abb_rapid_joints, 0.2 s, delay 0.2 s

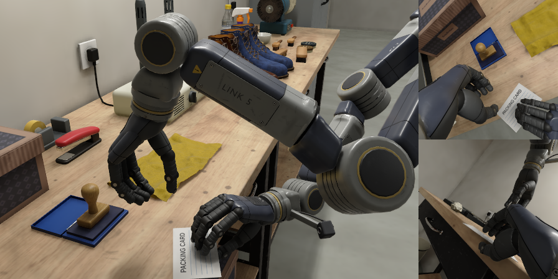R joints -53 53 -68 14 -101 -38 163, 435 426 6, 47 71 -53, 29 44 85, 20, tips 16 29 124, 21 63 126, 4 64 126, -13 65 122, -28 67 109. L joints 55 64 -43 70 45 -101 -3, 515 449 127, -35 -4 -94, -93 -9 35, 28, tips 15 -25 124, 21 -68 125, 4 -68 125, -13 -69 122, -27 -71 110. Torso joints 632. Camera 238 908 466, 34 -83 -43, -93 -38 0
T_ROB_R: MoveAbsJ [-53.4,53.0,-68.1,14.0,-100.5,-37.8,162.8], vmax, fine, tool0;
T_ROB_R: g_MoveTo 19.6;
T_ROB_R: Set_thumb [15.5,28.9,124.4];
T_ROB_R: Set_index [21.0,63.4,125.7];
T_ROB_R: Set_middle [4.1,63.6,125.9];
T_ROB_R: Set_ring [-12.8,64.7,122.1];
T_ROB_R: Set_little [-27.8,67.2,109.4];
T_ROB_L: MoveAbsJ [55.2,64.3,-43.2,70.3,45.3,-101.5,-2.6], vmax, fine, tool0;
T_ROB_L: g_MoveTo 28.1;
T_ROB_L: Set_thumb [15.2,-25.1,124.1];
T_ROB_L: Set_index [20.8,-68.3,125.3];
T_ROB_L: Set_middle [4.1,-68.1,125.3];
T_ROB_L: Set_ring [-12.6,-68.9,121.6];
T_ROB_L: Set_little [-27.4,-71.0,109.6];
Set_torso [632.0];

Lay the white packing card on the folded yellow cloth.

T_ROB_R: MoveAbsJ [-52.2,52.9,-67.6,16.2,-100.0,-37.1,160.8], vmax, fine, tool0;
T_ROB_R: g_MoveTo 6.0;
T_ROB_R: Set_thumb [15.0,34.9,124.4];
T_ROB_R: Set_index [21.0,55.9,125.1];
T_ROB_R: Set_middle [4.1,54.9,125.5];
T_ROB_R: Set_ring [-12.8,55.5,121.1];
T_ROB_R: Set_little [-27.9,58.0,109.5];
T_ROB_L: g_MoveTo 28.3;
T_ROB_L: Set_thumb [15.3,-24.8,124.2];
T_ROB_L: Set_index [20.8,-68.4,125.4];
T_ROB_L: Set_middle [4.1,-68.0,125.1];
T_ROB_L: Set_ring [-12.6,-69.0,121.6];
T_ROB_L: Set_little [-27.4,-70.9,109.6];
